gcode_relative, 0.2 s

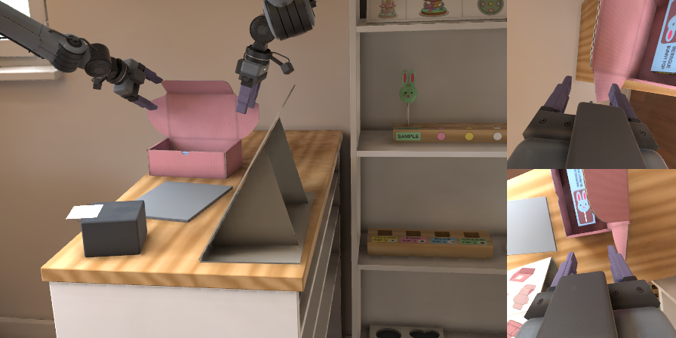R 409 -149 183, 2 30 -95, 100 -4 1, 60. L 474 135 204, 73 -41 -55, -59 3 -81, 72. Base. Camera -1338 -641 534, 93 25 -28, 25 -97 -5

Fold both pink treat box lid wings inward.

T1 G91 G1 X14.2 Y-11.9 Z25.5 A-1.3 B0.2 C0.1 S60.2
T2 G91 G1 X2.6 Y13.3 Z-0.3 A1.9 B9.3 C1.9 S72.0
